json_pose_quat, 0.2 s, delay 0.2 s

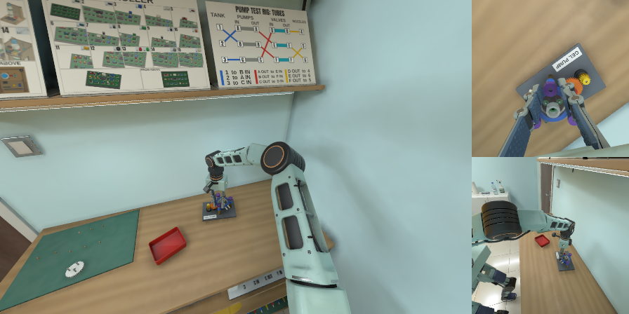R 608 188 882, 0 0 -100, 27 96 0, 31. Base. Camera 10 130 1535, 85 -5 -52, -6 -100 0
{"arm": {"position": [0.608, 0.188, 0.882], "rotation": [0.000, -0.134, -0.991, 0.001], "gripper": 0.031}, "base": [0.000, 0.000, 0.000]}

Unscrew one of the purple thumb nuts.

{"arm": {"position": [0.609, 0.187, 0.883], "rotation": [0.001, -0.551, -0.835, 0.000]}}
